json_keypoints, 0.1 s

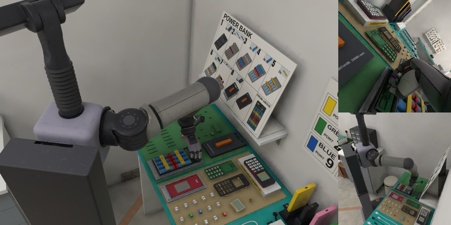R 315 -347 20, -7 -3 -100, -87 -48 8, 2, tips 14 27 90, 16 46 92, 5 38 53, -9 36 47. Base. Camera -538 -363 1052, 73 11 -67, 15 -99 0
{"arm": {"points": [324.4, -343.4, 139.6, 325.0, -341.5, 19.1, 305.8, -352.2, 20.9], "thumb": [14.4, 27.5, 90.3], "index": [15.6, 46.1, 91.7], "middle": [5.2, 38.1, 52.6], "ring": [-9.0, 36.2, 46.5]}, "base": [0.0, 0.0, 0.000]}

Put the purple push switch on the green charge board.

{"arm": {"points": [324.5, -343.6, 139.4, 324.3, -342.1, 19.0, 306.9, -351.8, 20.5], "thumb": [14.4, 29.5, 89.7], "index": [15.6, 44.1, 90.7], "middle": [5.2, 37.5, 53.4], "ring": [-9.1, 36.3, 46.4]}}
